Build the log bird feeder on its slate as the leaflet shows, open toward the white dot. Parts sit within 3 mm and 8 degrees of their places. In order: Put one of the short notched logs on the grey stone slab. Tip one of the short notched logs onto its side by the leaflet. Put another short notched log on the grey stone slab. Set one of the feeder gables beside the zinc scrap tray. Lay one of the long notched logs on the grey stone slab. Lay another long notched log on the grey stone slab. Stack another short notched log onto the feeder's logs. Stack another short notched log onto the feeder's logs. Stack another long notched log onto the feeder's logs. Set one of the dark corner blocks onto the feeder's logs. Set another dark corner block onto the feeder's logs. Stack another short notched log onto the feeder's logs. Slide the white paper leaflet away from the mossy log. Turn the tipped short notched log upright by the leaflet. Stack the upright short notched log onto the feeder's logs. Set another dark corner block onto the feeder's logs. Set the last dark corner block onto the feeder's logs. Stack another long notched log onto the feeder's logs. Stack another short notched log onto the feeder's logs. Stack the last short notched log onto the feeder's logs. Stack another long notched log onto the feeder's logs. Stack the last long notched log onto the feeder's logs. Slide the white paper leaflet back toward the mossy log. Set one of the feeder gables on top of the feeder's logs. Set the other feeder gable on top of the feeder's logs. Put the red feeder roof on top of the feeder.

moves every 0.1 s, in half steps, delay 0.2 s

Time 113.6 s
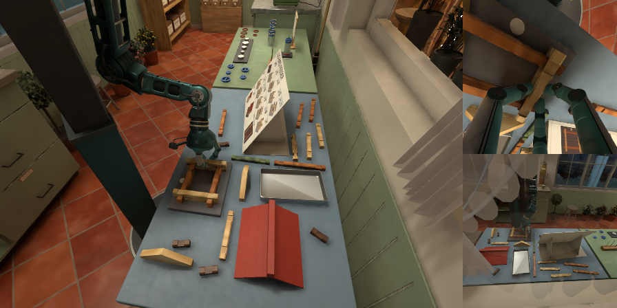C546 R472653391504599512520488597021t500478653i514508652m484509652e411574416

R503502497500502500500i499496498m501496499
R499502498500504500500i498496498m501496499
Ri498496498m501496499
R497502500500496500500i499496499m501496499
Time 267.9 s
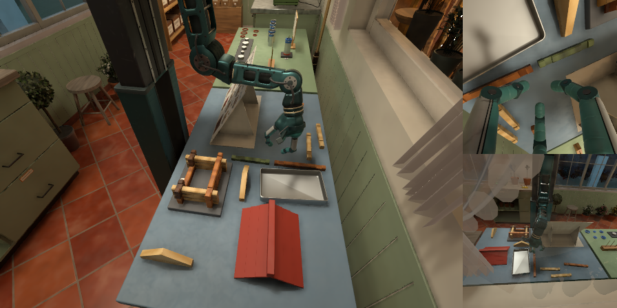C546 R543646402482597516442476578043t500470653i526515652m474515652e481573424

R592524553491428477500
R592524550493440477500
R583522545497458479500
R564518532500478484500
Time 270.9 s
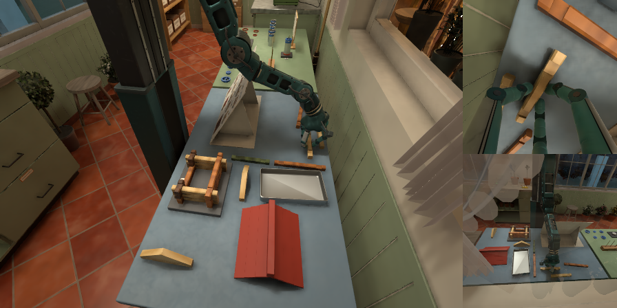C546 R573660419500600500403500523021t500478653i514508652m485509652e498569425

R416450469510528515500i498498499m501498500
R397456462513538518500
R387462460514546517500i498497499m502498499
R383464458516554518500i498497499m502497499
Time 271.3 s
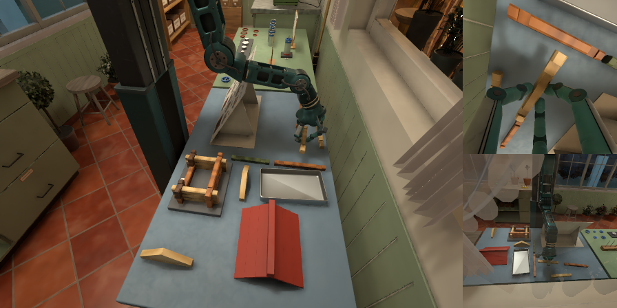C546 R560649414493599507407490537021t500478653i514508652m485509652e483572425

R380466458517558517500i498497499m501497499
R380468458520562517500i498497499m501497499
R378472459521564516500i499496499m501497499
R377476460522566513500i499496499m501497499
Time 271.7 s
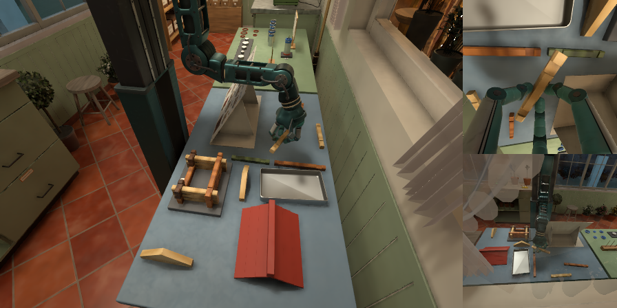C546 R535641406488596524430475567021t500478653i514508652m485509652e467573428

R375478461519566510500i499496499m501497499
R374484466512564508500i499496499m501497499
R372490467502562506500i499496499m500497499
R370498471485558507500i499496499m500497499
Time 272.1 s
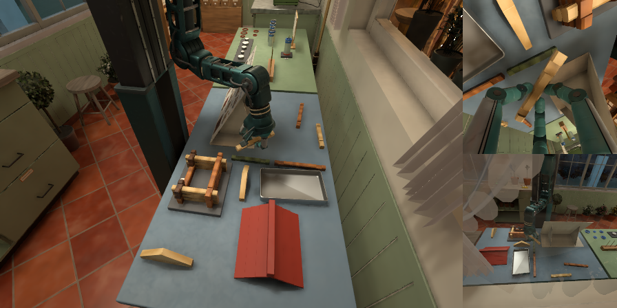C546 R510635398497591542469459586021t500478653i514508652m485509652e462571439

R374506476471550512500i499496499m500497499
R389518484462538517500i499496499m500496499
R410526490462526517500i499496499m500496499
R438526495472514513500i499496499m500496499
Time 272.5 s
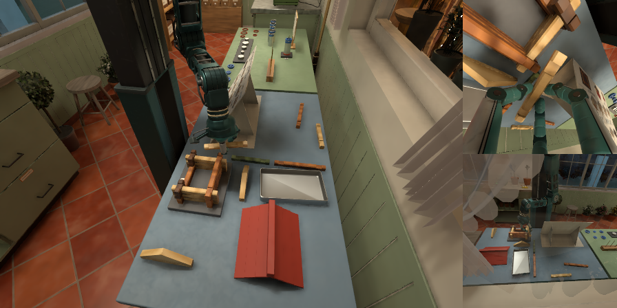C546 R484635392508595530507470595021t500478653i514508652m485509652e465567457

R462522498484506509500i499496499m500497500
R480514498492502506500i499496499m500497500
Ri499496499m500496500
Ri499496499m500496499
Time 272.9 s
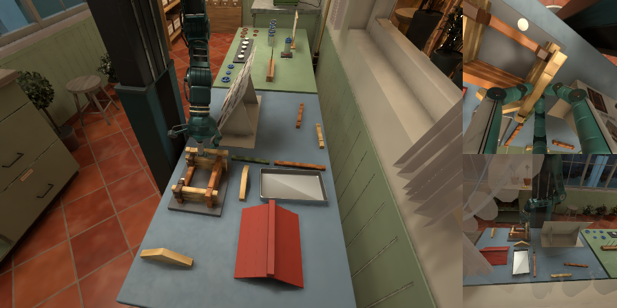C546 R473640391503599513518487598021t500478653i514508652m485509652e469564464

Ri499496499m500496499
Ri499496499m500496499
Ri499496499m500496499
Ri499496499m500496499
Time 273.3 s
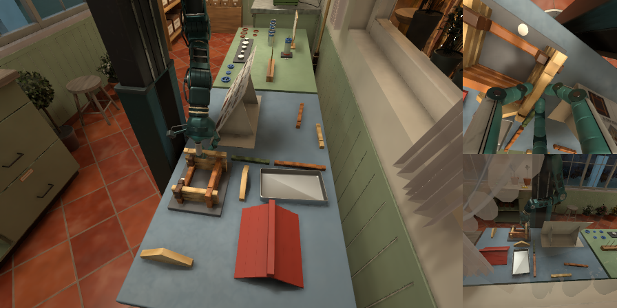C546 R472640391502599512518488598021t500478653i514508652m485509652e469564464

Ri499496499m500497499
Ri499496498m500497499
Ri499496499m500497500
R500502500t500507498i499496499m500497500
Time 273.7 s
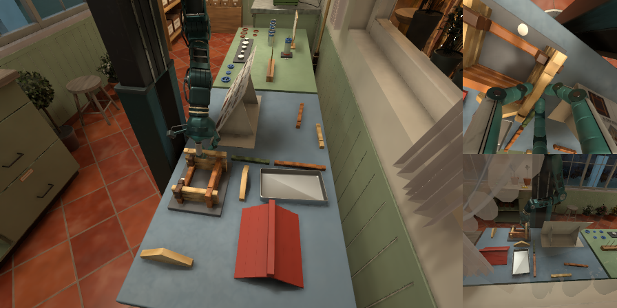C546 R472640391502599512518488598021t500478653i514508652m485509652e469564464

R498506501499502498500i499496499m500496499
R498510501499504496500i499496499m500496499
R500512503i499496499m500496499
R500510500i499496499m500497499
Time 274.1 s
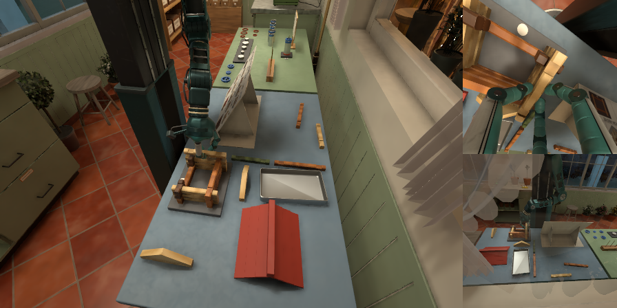C546 R472641391504599512519488597021t500478653i514508652m485509652e470564465

R500506500i499496499m500497499
Ri499496499m500497499
R497502500i499496498m500497499
Ri499496499m500497500
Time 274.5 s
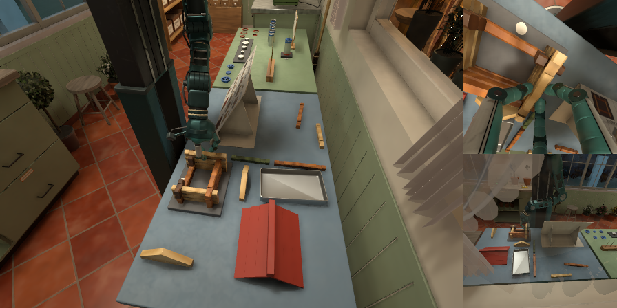C546 R472643391504599511519488597021t500478653i514508652m485509652e470564464

R500502497i499496499m500497500
R505502496500498500500i499496499m500496499
R502504496500500500500t500506497i499496499m500496499
R497504497500504500500i499496499m500497499
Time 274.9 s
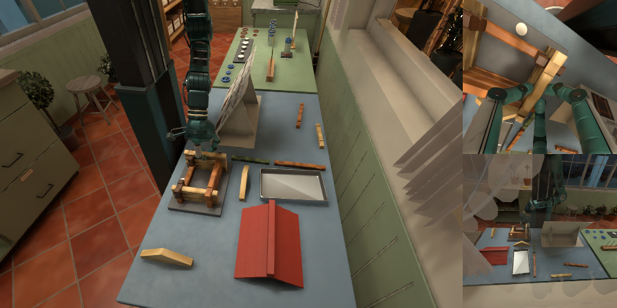C546 R472643390504599511519488597021t500478653i514508652m485509652e470564464

Ri499496499m500497500
R500506500500498500500i499496499m500497500
R501506502i499496499m501496500
R501506504500500500500i499496499m501496499
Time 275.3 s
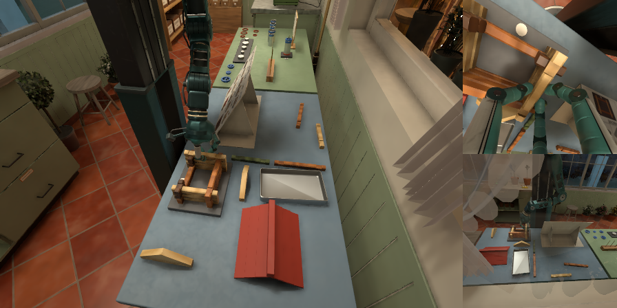C546 R472644390504599511520488597021t500478652i514508652m484509652e470564464

Ri499496499m501496499
R501504504i499496499m500496499
Ri499496499m500497499
Ri499496499m500497499
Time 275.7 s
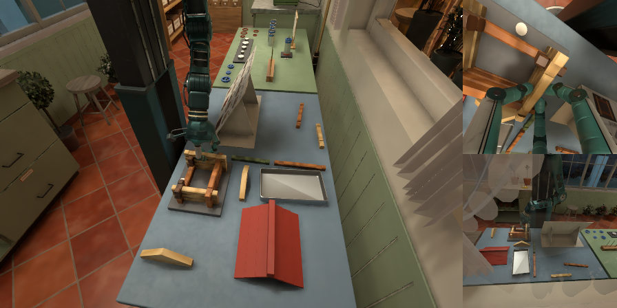C546 R472644391504599511520488597021t500478652i514508652m485509652e470564464

Ri499496499m500496499
R500500500507500496500i499496499m500496499
R497494497519500492500i499496499m500496499
R497494497522500489500i499496499m500496499
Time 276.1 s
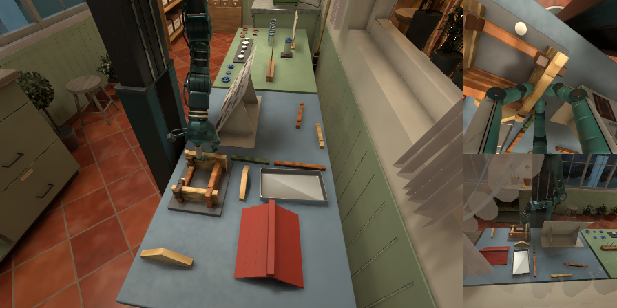C546 R472644391505599513520487597021t500478652i514508652m485509652e471565464

R500498497i499496499m500496500
R499500498i499496499m500497500
R497500500i499496499m500496499
R497500500i499496499m500496499
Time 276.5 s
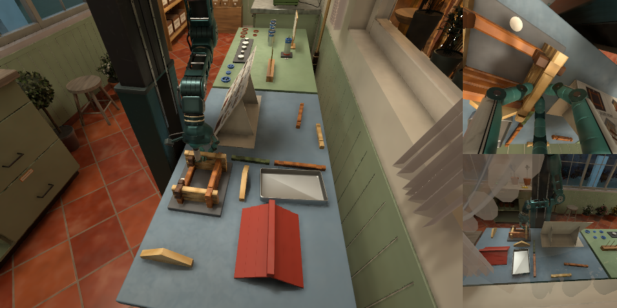C546 R472643391510597522519476595021t500478652i514508652m485509652e474567459

R502502496500496500500i499496499m500496499
R505502496i499496499m500496499
R504500499500502500500i499496499m500496499
R501500502500506500500i499496499m500496499
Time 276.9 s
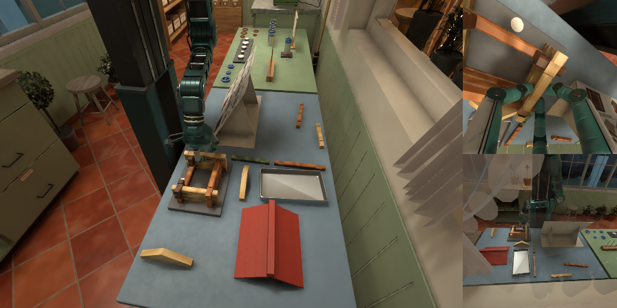C546 R472644390509597522517476596021t500478652i514508652m485509652e474567458

R499500498500506500500i499496499m500497500
R496502498i499496499m500497500
R494502500500498500500i499496499m500496499
R498502501i499496499m501496499
